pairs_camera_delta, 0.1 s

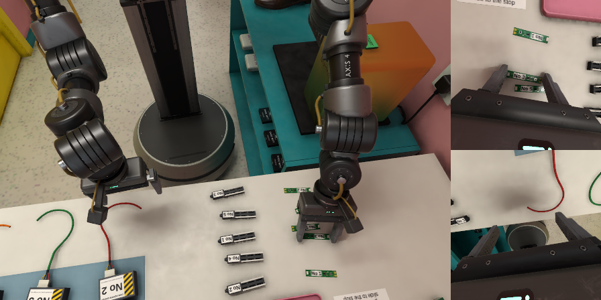R -210 98 596, 0 48 88, -98 19 -11, 110. L 217 205 636, -2 84 55, -100 -3 1, 70. Camera 671, 0 -48 -88

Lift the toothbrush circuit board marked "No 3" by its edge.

R: position x=+0 y=+0 z=+0 | L: position x=-1 y=-1 z=-2 rotation rx=-0.1 ry=-0.3 rz=+0.2 grip=-2
